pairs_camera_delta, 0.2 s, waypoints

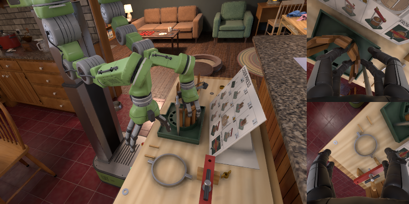R -16 118 593, 11 81 58, 84 -39 38, 126, tips 18 -74 147, 18 74 147, -18 74 147, -18 -74 147. L 184 48 810, 24 78 58, 17 55 -82, 47, tips 18 31 147, 18 -31 147, -18 -14 147, -18 13 147. Base. Camera 668, -11 -81 -58

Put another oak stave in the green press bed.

R: position x=+0 y=+0 z=+0 rotation rx=-0.3 ry=-0.1 rz=+0.2 index index_x=+0 index_y=+0 index_z=+0 middle middle_x=+0 middle_y=+0 middle_z=+0 ring ring_x=+0 ring_y=+0 ring_z=+0 | L: position x=-6 y=-32 z=-19 rotation rx=+0.3 ry=-0.5 rz=-0.2 grip=+10 thumb thumb_x=+0 thumb_y=+6 thumb_z=+0 index index_x=+0 index_y=-5 index_z=+0 middle middle_x=+0 middle_y=-9 middle_z=-1 ring ring_x=+0 ring_y=+9 ring_z=-1 | base forward=+0 left=+0 turn_left=+0.0
